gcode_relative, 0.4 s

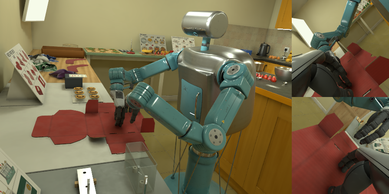R 536 5 18, 11 0 -99, 5 100 1, 52, tips 14 16 124, 21 87 125, 4 79 125. L 511 113 90, -2 -36 -93, 5 93 -36, 46, tips 15 -16 124, 22 -78 125, 4 -77 125. Base. Camera 784 922 458, -36 -88 -31, -93 35 10

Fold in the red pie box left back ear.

T1 G91 G1 X0.0 Y0.0 Z0.0 A0.0 B0.0 C0.0 S52.9
T1 M100 (thumb) -0.1 -5.4 0.1
T1 M100 (index) -0.2 3.1 -0.1
T1 M100 (middle) 0.0 1.4 0.1
T2 G91 G1 X73.5 Y35.0 Z-19.1 A-0.8 B-0.1 C3.5 S46.7
